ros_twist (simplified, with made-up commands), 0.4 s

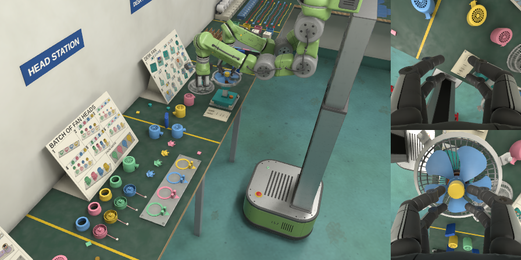R 470 -41 188, -4 -2 -100, 97 23 -5, 36, tips 18 -25 147, 18 27 146, -18 25 146, -18 -25 146. L 526 215 219, 0 0 -100, 50 -87 0, 39, tips 18 28 146, 18 -27 147, -18 -28 146, -18 28 147. Base. Camera 3 1636 1197, 28 -72 -64, -92 -38 3

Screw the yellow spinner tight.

right_twist: {linear: {x: 0.028, y: 0.019, z: 0.001}, angular: {x: 0.01, y: -0.01, z: 1.90}}
right_gripper: {position: 0.034}
right_thumb: {thumb_x: 0.000, thumb_y: 0.000, thumb_z: 0.000}
right_index: {index_x: 0.000, index_y: 0.000, index_z: 0.000}
right_middle: {middle_x: 0.000, middle_y: 0.000, middle_z: 0.000}
right_ring: {ring_x: 0.000, ring_y: 0.000, ring_z: 0.000}
left_twist: {linear: {x: 0.000, y: 0.000, z: 0.000}, angular: {x: 0.00, y: 0.00, z: 0.00}}
left_gripper: {position: 0.039}
left_thumb: {thumb_x: 0.000, thumb_y: 0.000, thumb_z: 0.000}
left_index: {index_x: 0.000, index_y: 0.000, index_z: 0.000}
left_middle: {middle_x: 0.000, middle_y: 0.000, middle_z: 0.000}
left_ring: {ring_x: 0.000, ring_y: 0.000, ring_z: 0.000}
cmd_vel: {linear: {x: 0.000, y: 0.000}, angular: {z: 0.000}}
